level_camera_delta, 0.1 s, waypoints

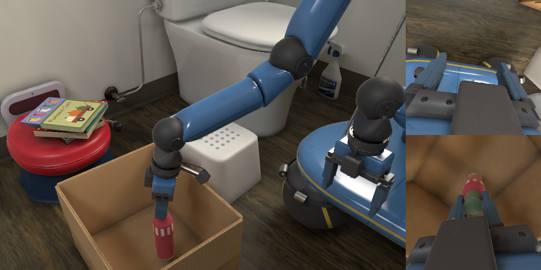R -108 663 639, -15 99 0, 1 0 100, 31. L 296 527 541, 0 100 0, -67 0 75, 94. Camera 875, -1 57 82, 100 1 0

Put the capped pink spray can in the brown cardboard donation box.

R500532500501498500469 L500500500
